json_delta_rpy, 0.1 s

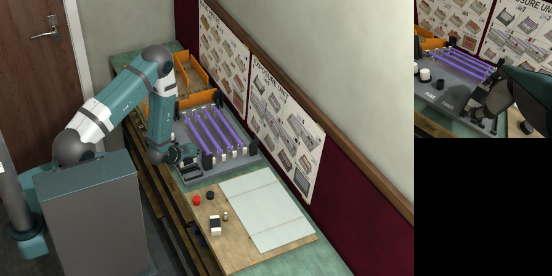R 274 -404 897, 39 -14 -91, 1 -99 16, 42, tips 15 8 125, 15 85 125, 7 45 63. Base. Camera -956 58 2225, 67 -30 -68, -40 -91 0

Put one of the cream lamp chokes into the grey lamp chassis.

{"arm": {"position": {"x": -0.8, "y": 0.0, "z": -0.8}, "rotation": {"roll": 0.1, "pitch": -0.2, "yaw": 0.3}, "grip": 0.28, "thumb": {"thumb_x": -2.0, "thumb_y": 0.0, "thumb_z": -0.7}}}
